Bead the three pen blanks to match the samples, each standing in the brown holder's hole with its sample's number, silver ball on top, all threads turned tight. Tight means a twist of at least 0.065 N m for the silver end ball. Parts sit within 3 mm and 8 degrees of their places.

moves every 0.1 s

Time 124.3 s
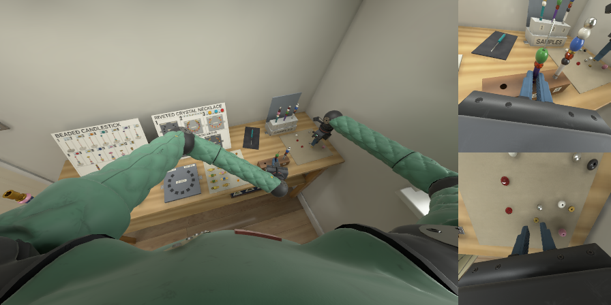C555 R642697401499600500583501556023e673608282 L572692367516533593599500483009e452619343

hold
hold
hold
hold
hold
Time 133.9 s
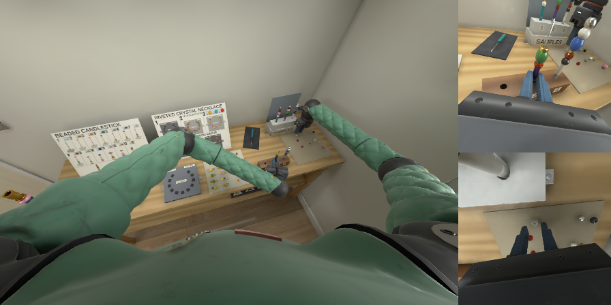C555 R623699426500600500591500541026e653618305 L572692367516533593599500483009e453619343

hold
R499505499
R499513499
R499517498
R500515498
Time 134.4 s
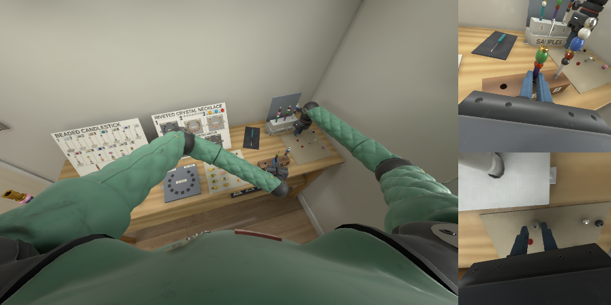C555 R623703426500600500591500541026e652620305 L572692367516533593599500483009e453619343

R500511499
R499507499
R499502499
hold
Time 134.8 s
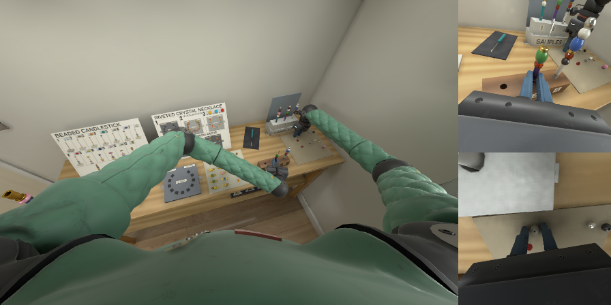C555 R623708426500600500591500541026e651621305 L572692367516533593599500483009e453619343

R499498499
R499498499500500500485
hold
hold
hold
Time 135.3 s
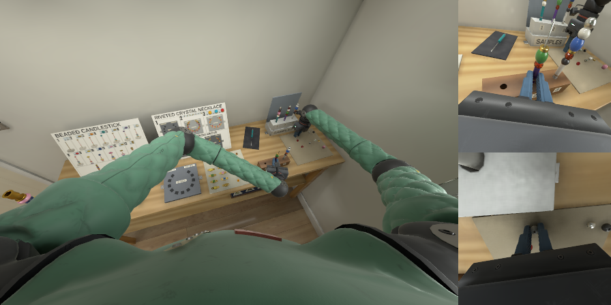C555 R623708426500600500591500541014e650621305 L572692367516533593599500483009e453619343

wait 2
R499487499500500500496
R497476497
R492467491
R485466483
